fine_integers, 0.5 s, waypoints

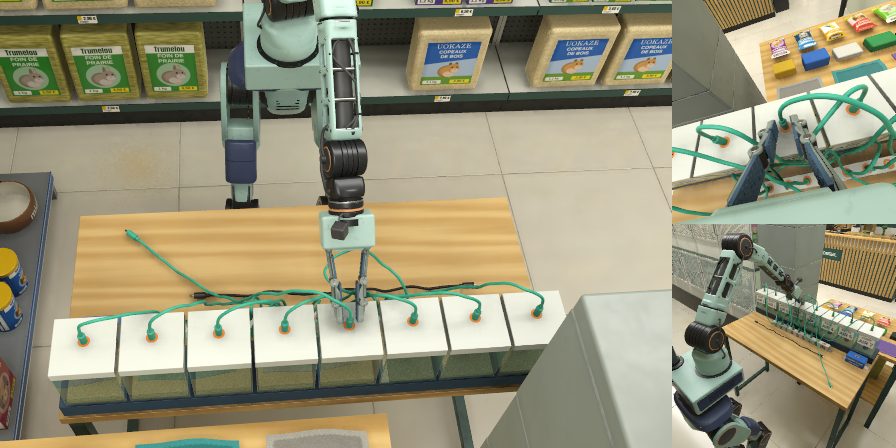R 748 71 1018, 71 1 -71, 1 -100 -1, 24. Camera 1407 -89 2280, -56 10 -82, 9 99 6
74762,7143,101801,-28917,-73,-11942,2428

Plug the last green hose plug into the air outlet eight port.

63413,5893,113039,-29377,-538,-11307,2426
